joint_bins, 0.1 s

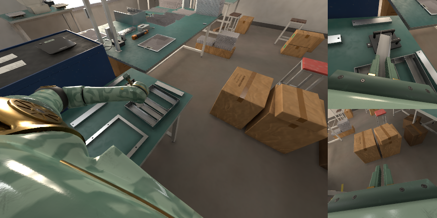R joints 41 68 -41 131 48 -87 -87, 527 -336 228, 80 -13 -58, -16 -99 0, 9. L joints 29 63 -45 116 48 -117 -36, 456 471 93, 38 66 -64, 87 -49 1, 17. Torso joints 295. Base. Head 35 52. Camera 145 43 573, 50 35 -79, 57 -82 0

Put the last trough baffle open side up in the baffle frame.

128 128 128 128 128 128 128 22 136 104 133 112 136 99 142 47 128 128 128 128 128 128
